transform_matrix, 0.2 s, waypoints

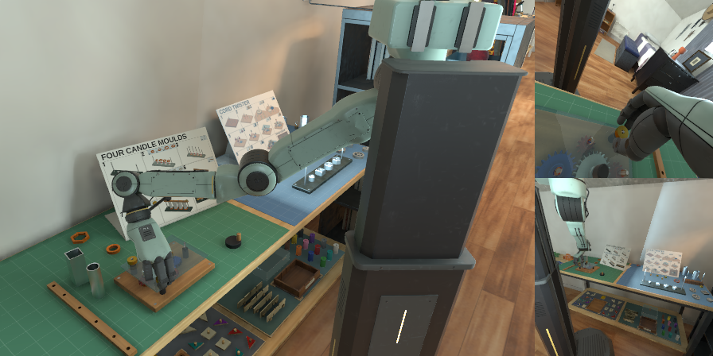R 17 588 76, 0 0 -100, -86 -51 0, 27, tips 20 33 148, 31 79 149, 9 79 150, -13 48 79. Base. Camera -801 357 821, 88 -5 -47, -4 -100 3
matrix: 0.510 -0.860 -0.003 0.017 -0.860 -0.510 -0.003 0.588 0.001 0.004 -1.000 0.076; gripper: 0.027; thumb: 0.020 0.033 0.148; index: 0.031 0.079 0.149; middle: 0.009 0.079 0.150; ring: -0.013 0.048 0.079
base: 0.000 0.000 0.000

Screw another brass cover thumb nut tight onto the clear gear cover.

matrix: 0.502 -0.865 -0.003 0.017 -0.865 -0.502 -0.003 0.588 0.001 0.004 -1.000 0.076; gripper: 0.023; thumb: 0.019 0.035 0.149; index: 0.031 0.077 0.150; middle: 0.009 0.075 0.150
